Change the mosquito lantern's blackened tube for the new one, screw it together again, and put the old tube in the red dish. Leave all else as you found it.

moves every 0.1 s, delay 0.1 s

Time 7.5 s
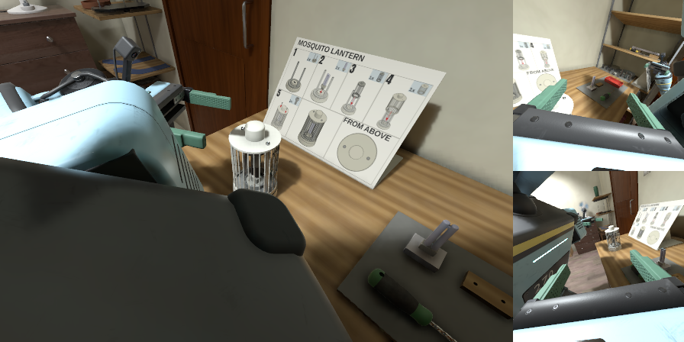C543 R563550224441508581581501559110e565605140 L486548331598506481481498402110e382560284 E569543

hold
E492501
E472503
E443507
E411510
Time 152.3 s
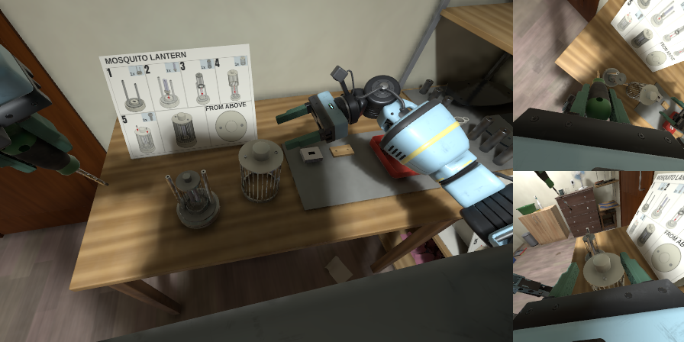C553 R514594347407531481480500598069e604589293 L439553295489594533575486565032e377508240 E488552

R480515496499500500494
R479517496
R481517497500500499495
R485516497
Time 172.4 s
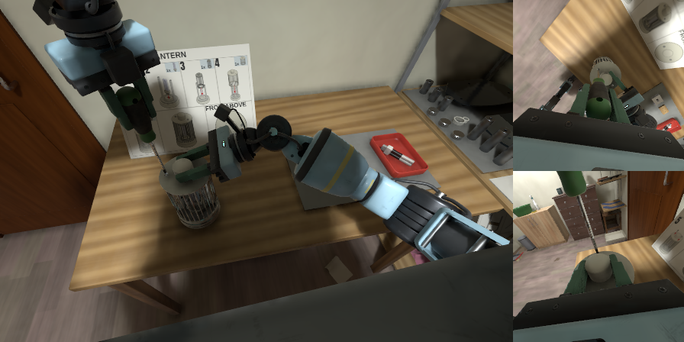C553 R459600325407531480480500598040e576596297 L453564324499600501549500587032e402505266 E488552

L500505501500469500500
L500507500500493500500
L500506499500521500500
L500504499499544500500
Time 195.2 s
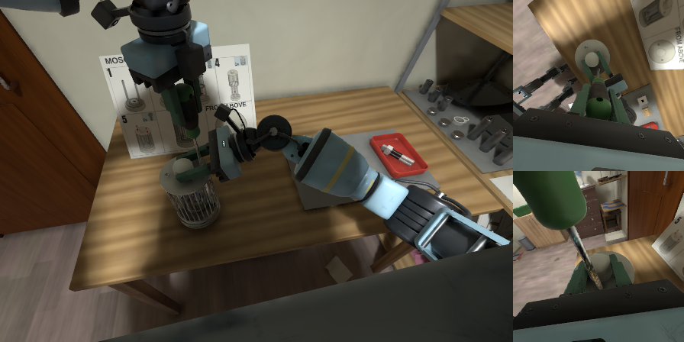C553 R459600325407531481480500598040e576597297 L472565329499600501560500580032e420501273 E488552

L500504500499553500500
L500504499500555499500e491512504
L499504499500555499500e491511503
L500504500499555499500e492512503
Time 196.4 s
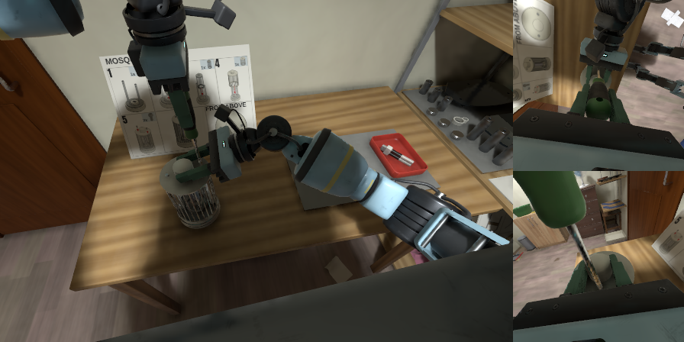C553 R459600325407531481480500598040e576597297 L471565329501600500502500400032e413515277 E488552

L500504501499556500500
L500504501499556500500
L500504501499555500500
L500503501499555500500e502506503
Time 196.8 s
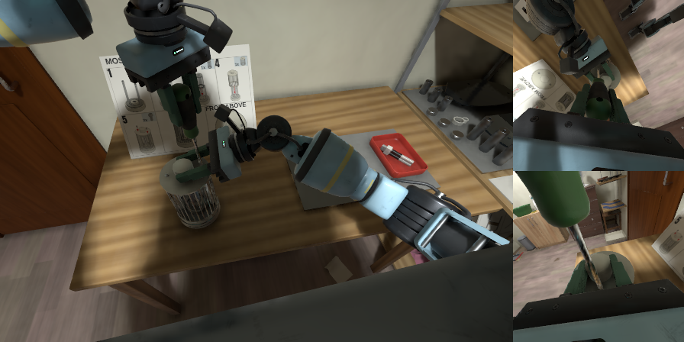C553 R459600325407531481480500598040e576597297 L471566329501600499427500432032e413520279 E488552

L500503501499555500500
L501503501500555500500
L501503501500555500500
L501503501500551500500
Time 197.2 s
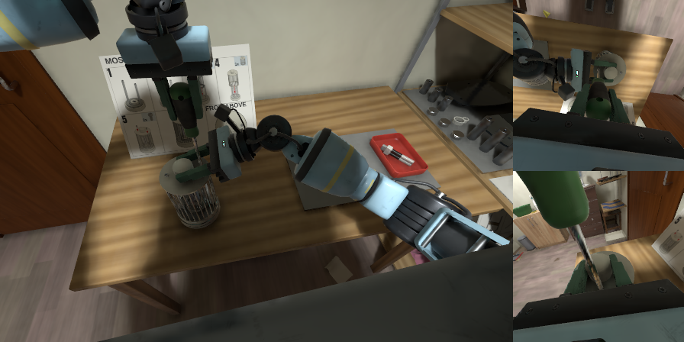C553 R459600325407531481480500598040e576597297 L471565329500600498400500509032e414522280 E488552

L501503501500532500500
L500503501500511500500
hold
hold
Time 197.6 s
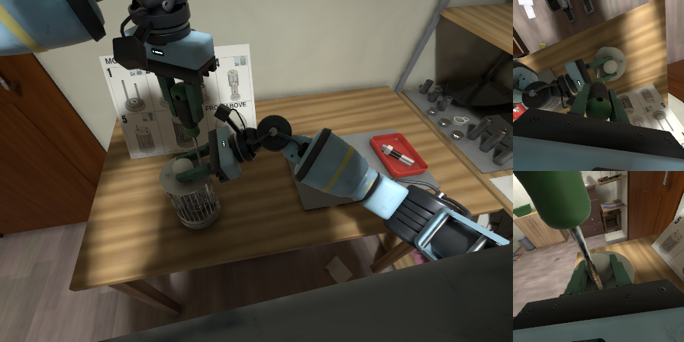C553 R459600325407531481480500598040e576597297 L471565329500600498407500536032e414523281 E488552

L500498500500494500500
L500493500500484500500
L499493500501468500500e499490497
L499497500501454500500e498489496
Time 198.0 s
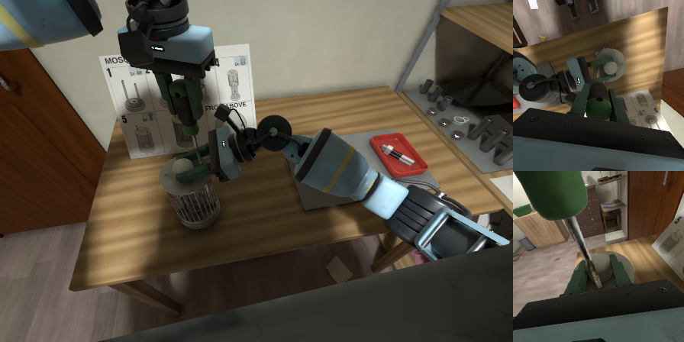C553 R459600325407531481480500598040e576596297 L471563329500600499400500510032e414521280 E488552

L499500499500447500500
L500500499500446499500
L500501499500447499500
L500500500500446500500
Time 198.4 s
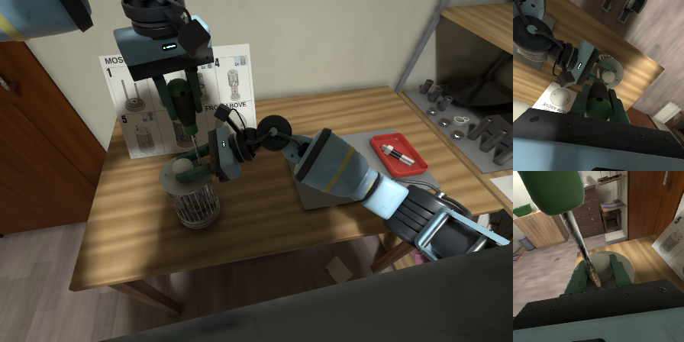C553 R459600325407531481480500598040e576596297 L471563328502600499425500434032e413518279 E488552

L500500500500446500500e500489496
L500500499500445500500
L499500499500446500500
L500501499500446500500
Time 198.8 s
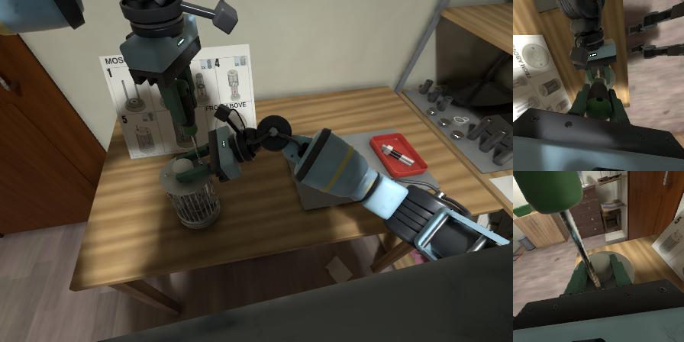C553 R459600325407531481480500598040e576597297 L471564328502600499498500400032e413515277 E488552

L501500500501445500500
L501500500501446500500e504488497
L500501499500446500500
L500500500500446500500
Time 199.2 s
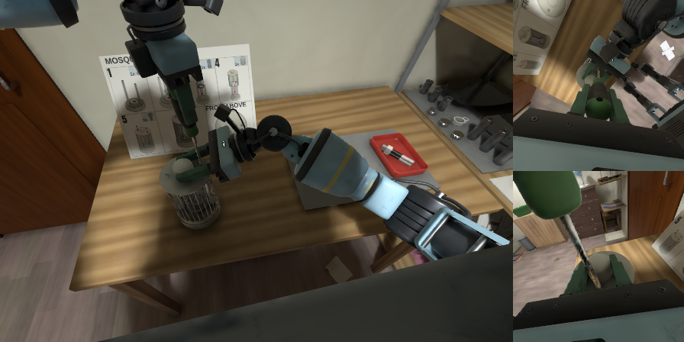C553 R459600325407531481480500598040e576596297 L471564328501600501573500431032e414510275 E488552

L501500501500445500500
L501500501500445500500e507487496
L500500500500446500500
L500500500500446500500
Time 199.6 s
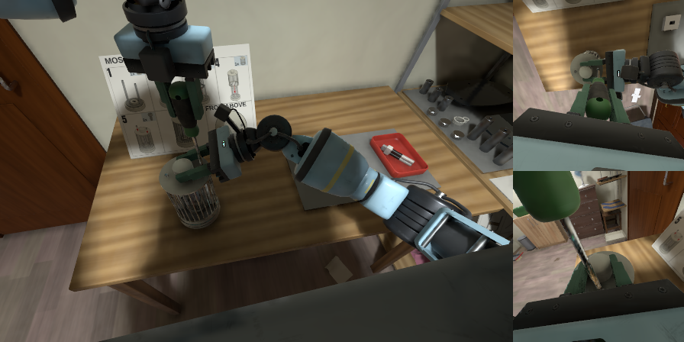C553 R459600325407531480480500598040e576596297 L472564328500600501600500508032e416505274 E488552

L501500501500446501500
L500500501500446501500e510486495
L500500501501445500500
L500501501501450500500
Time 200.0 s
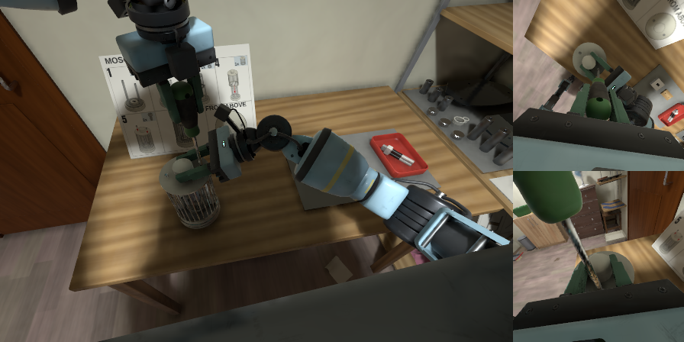C553 R459600325407531480480500598040e576596297 L472564328499600501561500579032e420500272 E488552

L499505501500469500500
L499507500500493500500
L500506499500522500500
L500504499499544500500
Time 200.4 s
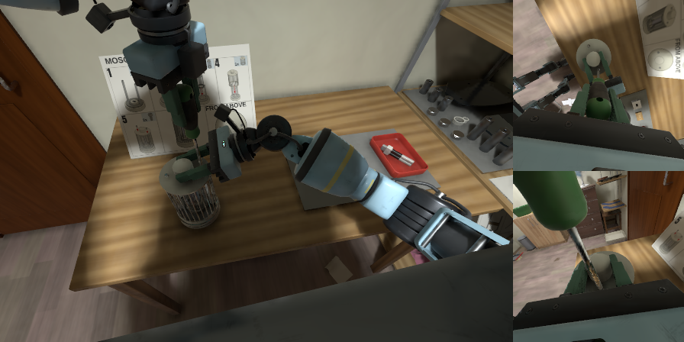C553 R459600325407531481480500598040e576597297 L472565329499600501550499587032e420500272 E488552

L500504500499554500500
L500504500499555500500
L500504499499556500500e492512504
L499504499499556499500e491510502
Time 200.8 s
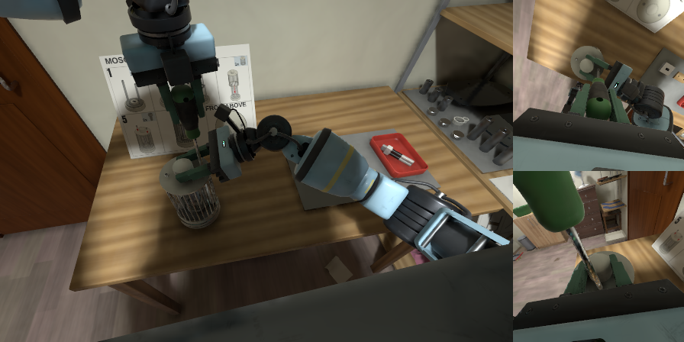C553 R459600325407531481480500598040e576597297 L472565328499600502597501523032e417505274 E488552

L499504499499555499500
L499504500499556499500
L499504500499555500500
L499504500499556500500
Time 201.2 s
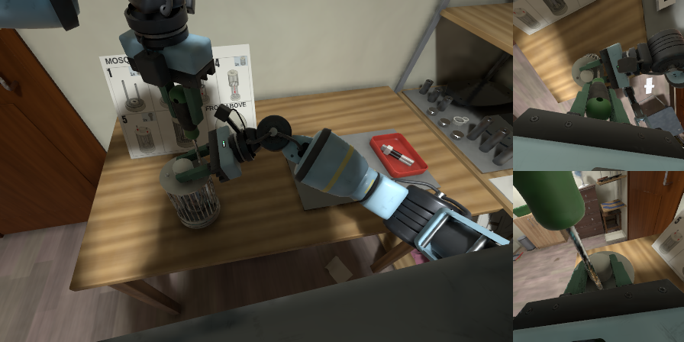C553 R459600325407531481480500598040e576597297 L472565328501600502583501444032e414510276 E488552

L499504500499556500500
L499504500499555500500e497512504
L499504501498556500500e497510502
L499504501498556500500
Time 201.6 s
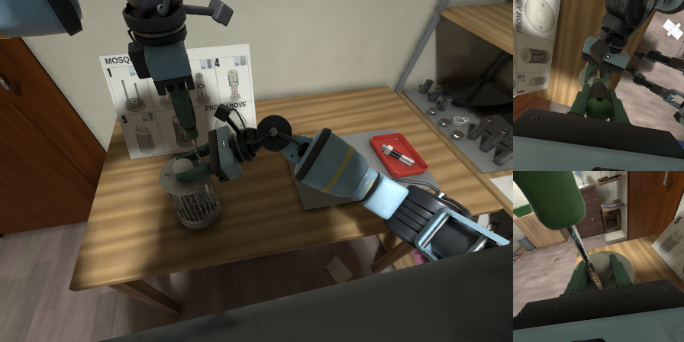C553 R459600325407531481480500598040e576596297 L471565328501600501514501401032e413514277 E488552

L500504501499556500500
L500503500499556500500
L500503501499556500500
L500503501499555500500e501508503
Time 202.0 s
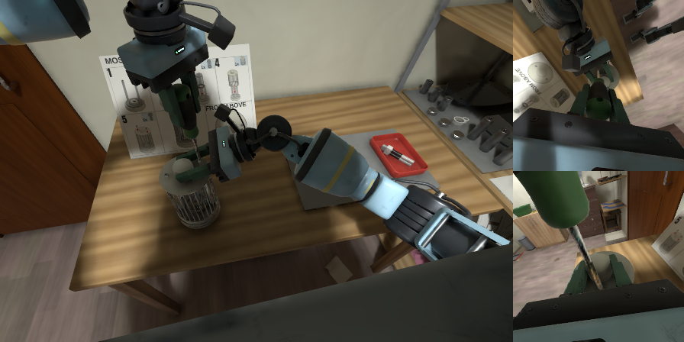C553 R459600325407531481480500598040e576597297 L471565329501600499436500424032e413519279 E488552

L500503501499555500500
L500503501499555500500
L500503501499556500500
L500503501500552500500
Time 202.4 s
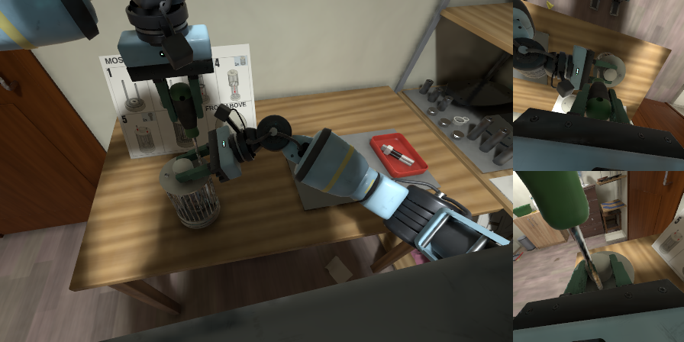C553 R459600325407531481480500598040e576596297 L471565329500600498400500496032e414522280 E488552

L500503501500533500500
Le500500500
hold
hold
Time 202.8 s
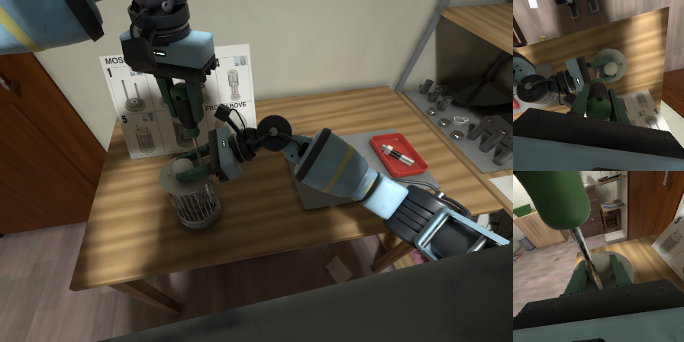C553 R459600325407531481480500598040e576597297 L471566329500600498403500524032e414522280 E488552

L500498500500494500500
L499493500500485500500
L499493500500469500500
L499497500501453500500
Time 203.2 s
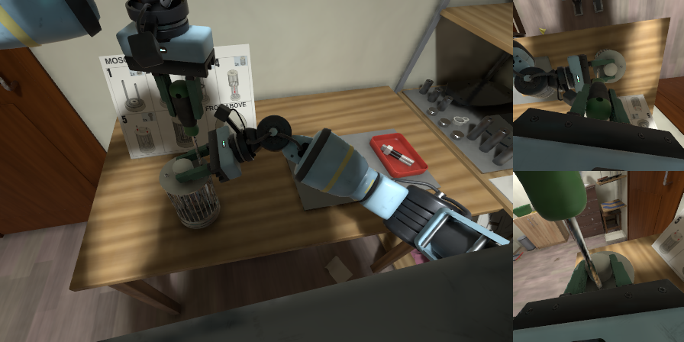C553 R459600325407531481480500598040e576597297 L471564329500600498400500499032e414521280 E488552

L499500500501446500500e498493498
L499500500500446499500
L500501499500446499500e497491495
L500500499500446500500
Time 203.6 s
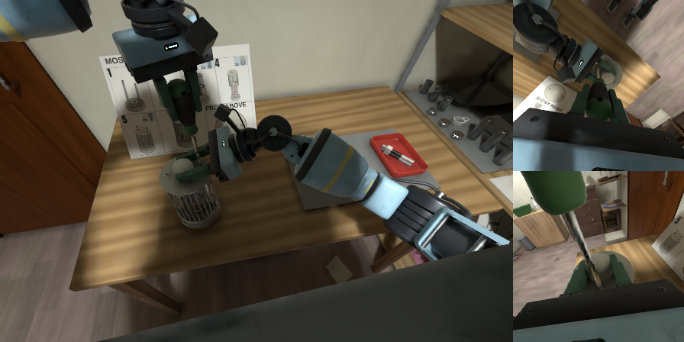C553 R459600325407531480480500598040e576596297 L471564329502600499434500425032e413517278 E488552

L500500499500446500500
L500500499500446500500
L501500499501446500500
L500500500501446500500e503488497
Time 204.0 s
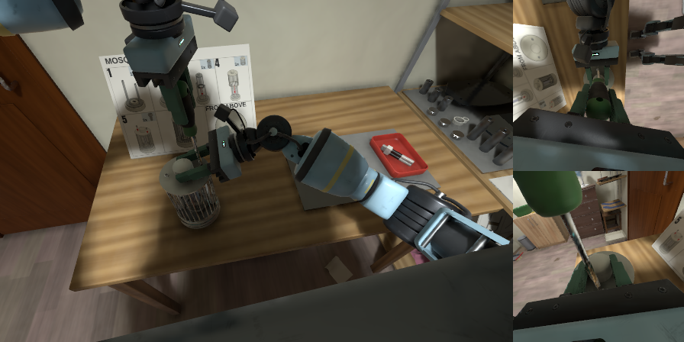C553 R459600325407531480480500598040e576597297 L471564328502600500510500401032e413514277 E488552

L500500500500445500500
L501501500500445500500
L501501500500446500500
L501500500500446500500e505488496
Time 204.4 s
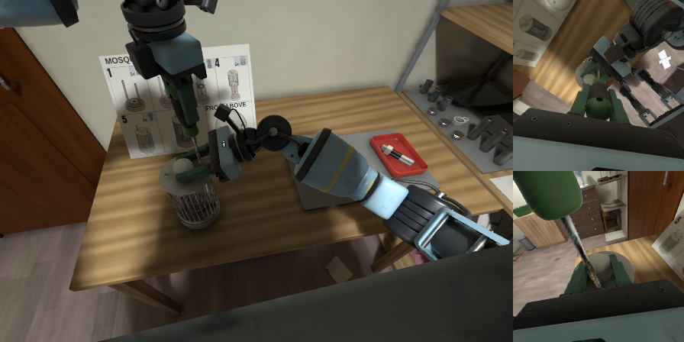C553 R459600325407531480480500598040e576596297 L472564328501600501581500441032e414510275 E488552

L501500500501446500500
L500500500501446500500
L500500501500446500500e508487496
L500500501500445500500
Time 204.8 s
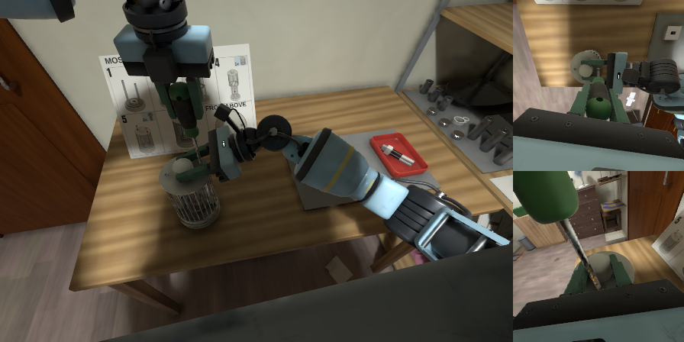C553 R459600325407531480480500598040e576596297 L472564328500600502598500520032e417504274 E488552

L500500501500446500500
L500500501500446500500
L499500501500446501500
L499501501500449501500e511488495
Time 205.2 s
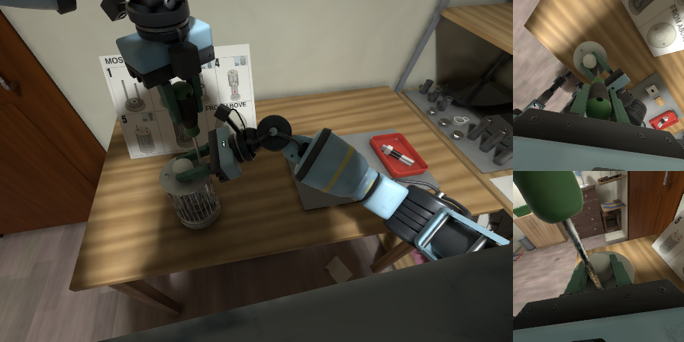C553 R459600325407531480480500598040e576596297 L472564329499600501551500586032e421499272 E488552

L500504501500468500500
L500507500500493500500
L500506500500522500500
L499504499500544500500
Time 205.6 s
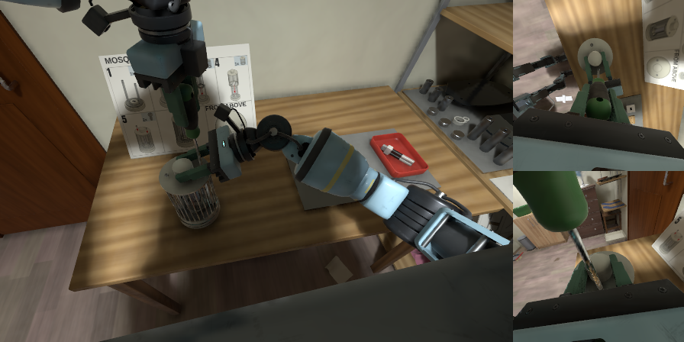C553 R459600325407531481480500598040e576596297 L472565329498600501539500592032e422498272 E488552

L499504499499553500500
L499504500499556500500
L500504499499556500500e491512504
L500504499499555500500e493511504
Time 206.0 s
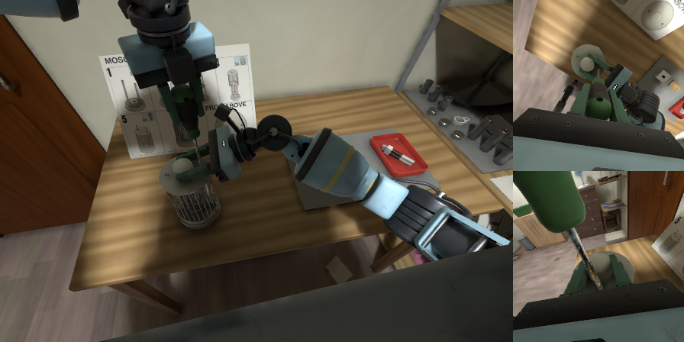C553 R459600325407531481480500598040e576596297 L472565328499600502594500535032e418503274 E488552

L499504499499556499500e491513504
L499504500499556499500
L499504500499556499500
L499504500499555500500
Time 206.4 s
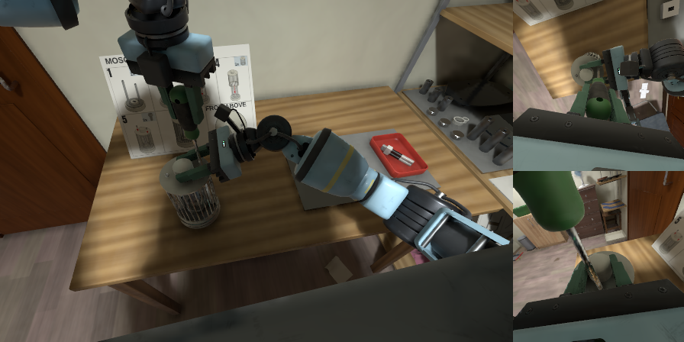C553 R459600325407531481480500598040e576597297 L472565328500600502588501453032e415509275 E488552

L499504500499555500500
L499504500499555500500e497511504
L499504501498555500500e498512504
L499504501498555500500e497512503
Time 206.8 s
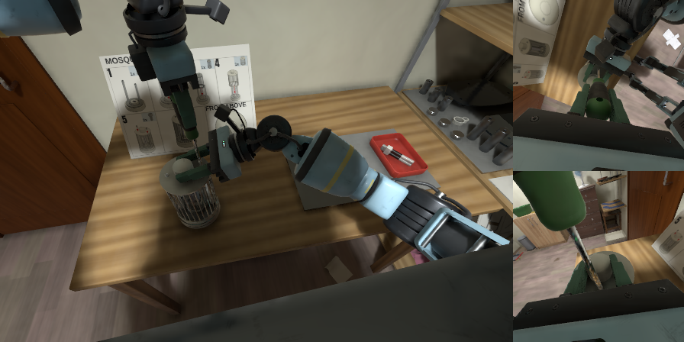C553 R459600325407531481480500598040e576597297 L471565328501600501526501403032e413513277 E488552

L500504500499556500500e498510503
L500503500499556500500
L500503501499555500500
L500503501499556500500
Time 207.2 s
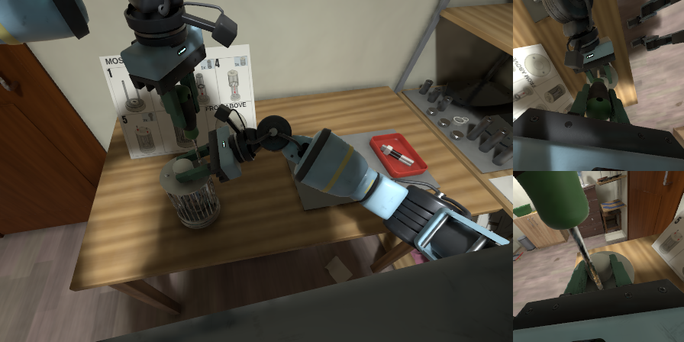C553 R459600325407531481480500598040e576597297 L471566329501600500446500416032e413518278 E488552

L500503501499556500500
L500503501499556500500
L500503501499555500500e502506503
L500503501499552500500
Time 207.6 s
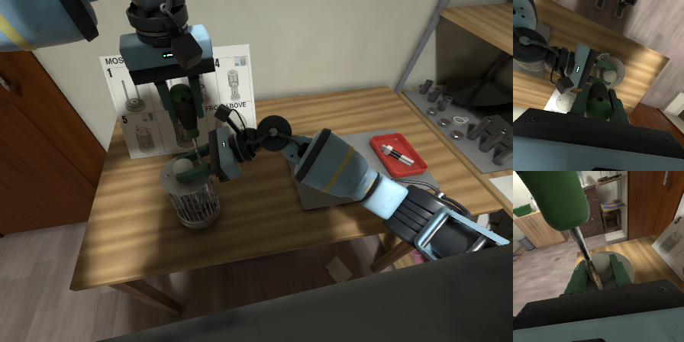C553 R459600325407531481480500598040e576597297 L471566329500600499401500484032e413521280 E488552

L500503501500532500500
L500503501500511500500
L500503500500503500500
hold
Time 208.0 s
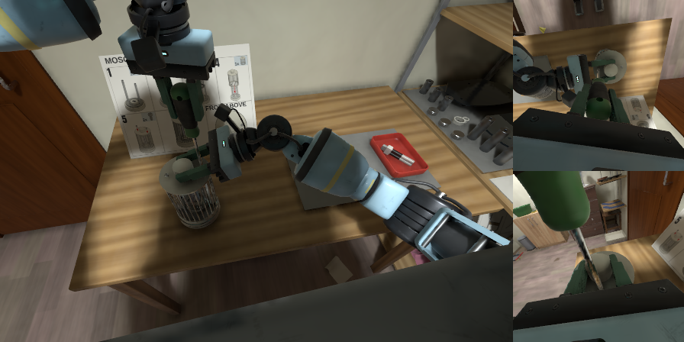C553 R459600325407531481480500598040e576596297 L471565329500600498401500513032e414521280 E488552

L499502501500499500500
L499498501500494500500
L499493500500485500500
L499493500500468500500
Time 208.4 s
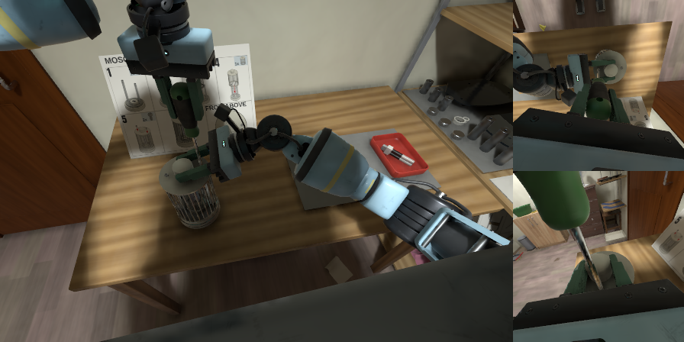C553 R459600325407531481480500598040e576596297 L471564329500600498400500501032e414520279 E488552

L499497500500453500500
L499500500500447500500e498492495
L500500499501446500500
L500500499501446500500
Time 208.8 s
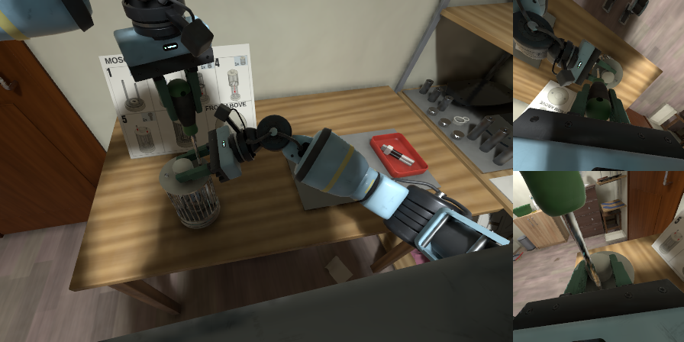C553 R459600325407531481480500598040e576597297 L471564329501600499428500431032e413517278 E488552

L500501499500446499500
L500500500500446499500e500489496
L500500500501446500500
L501500499500446500500
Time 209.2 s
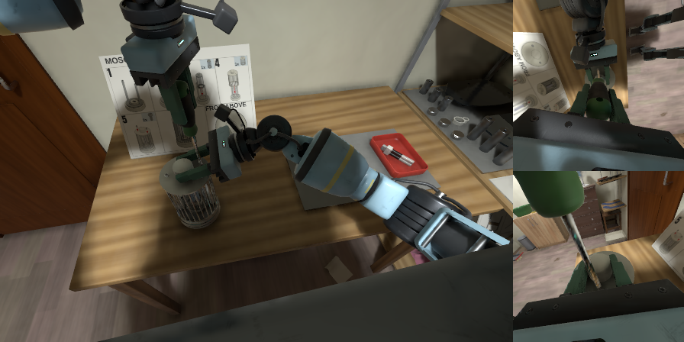C553 R459600325407531481480500598040e576596297 L471564328502600500502500400032e413513277 E488552

L501501499500446500500
L500501500500446500500
L500500500500446500500e505488497
L501500500500446500500
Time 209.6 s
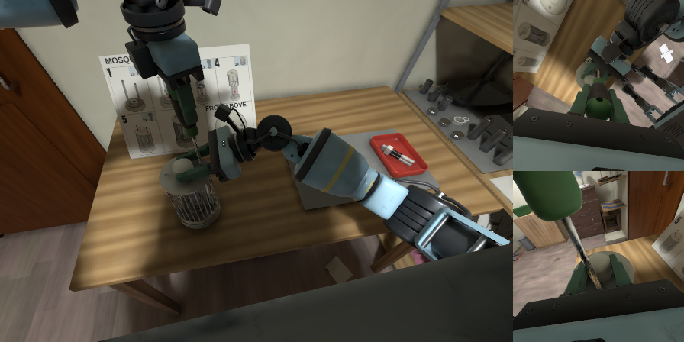C553 R459600325407531480480500598040e576596297 L471564328501600501575499434032e414509275 E488552

L501500500501446500500
L500500500501446501500
L500500501500446500500e508487496
L500500501500445500500
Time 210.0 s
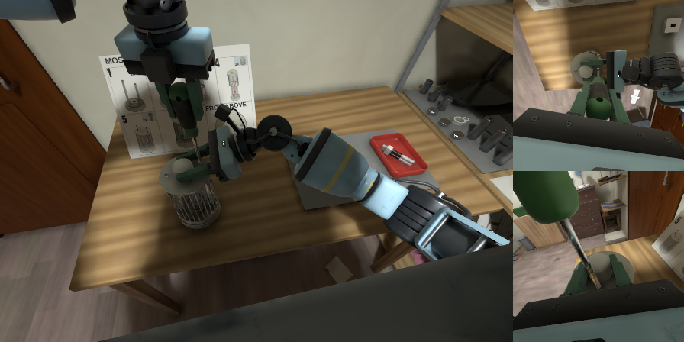C553 R459600325407531480480500598040e576596297 L472564328500600502599500511032e417504274 E488552

L500500501500445500500
L500500501500446500500
L499500501500446500500
L500500501500445501500e511487495
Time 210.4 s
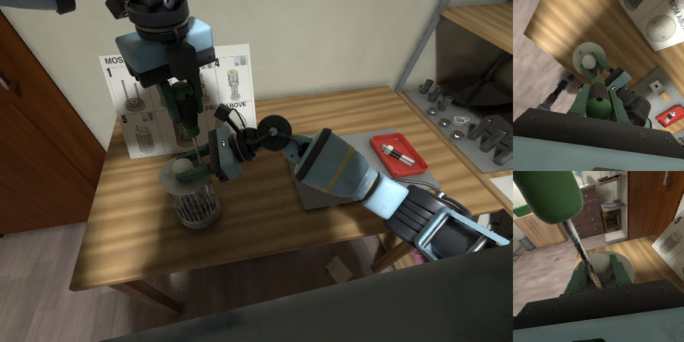C553 R459600325407531480480500598040e576596297 L472564328499600501558500582032e420500272 E488552

L500501501500450501500
L500504501501469500500
L499508500500493500500
L499505499500521500500
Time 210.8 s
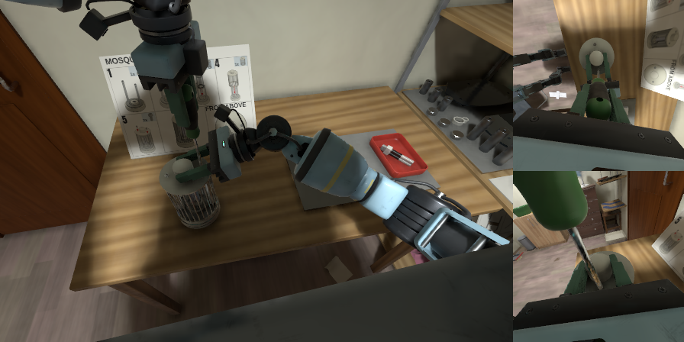C553 R459600325407531480480500598040e576597297 L472566329499600501515500599032e423497272 E488552

L500504499499544500500
L500504500499554500500
L500504500499556500500e491512504
L499504499499555499500
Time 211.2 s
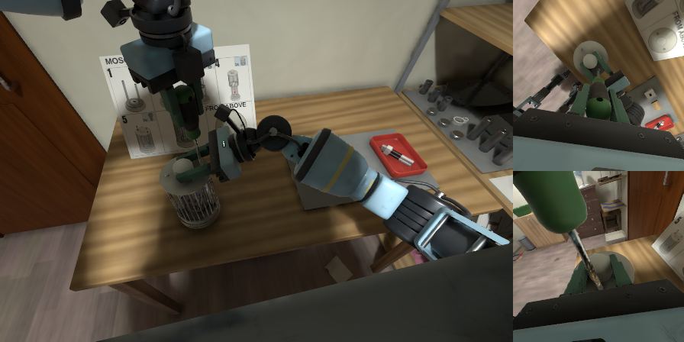C553 R459600325407531480480500598040e576597297 L472566329499600501578500563032e420501273 E488552

L499504499499555499500
L500504499499556500500
L500504499499556500500
L499504500499556499500e492512503
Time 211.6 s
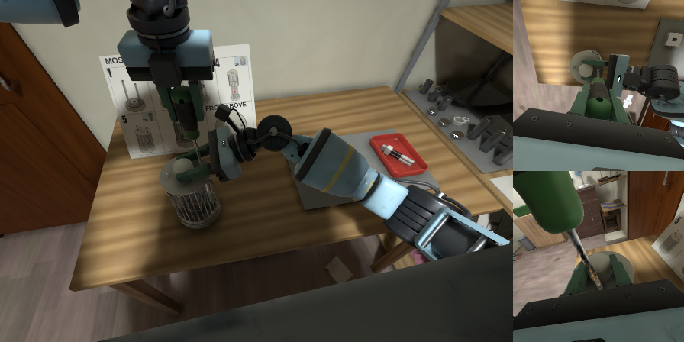C553 R459600325407531481480500598040e576597297 L472566328499600502599501486032e416507275 E488552

L499504500499556499500
L500504500499555500500
L500504500499556500500
L499504500499556499500
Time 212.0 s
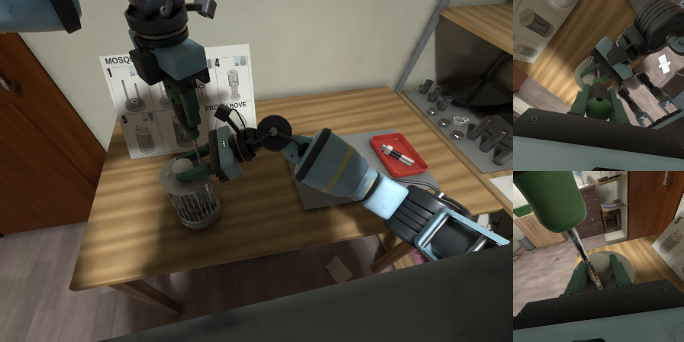C553 R459600325407531481480500598040e576597297 L472566328501600502555501417032e414511276 E488552

L499503500499555499500
L499503501499555500500e498510503
L500503501498556500500
L500503501499556500500
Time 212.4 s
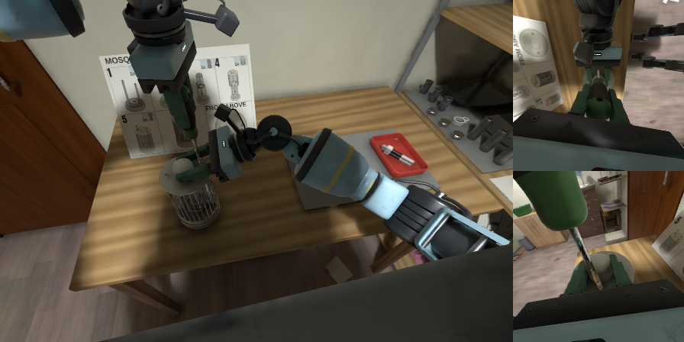C553 R459600325407531481480500598040e576596297 L471565328501600500476500403032e413516278 E488552

L500503500499555500500
L500503501499556500500e501508504
L500503501499556500500
L500503501499555500500
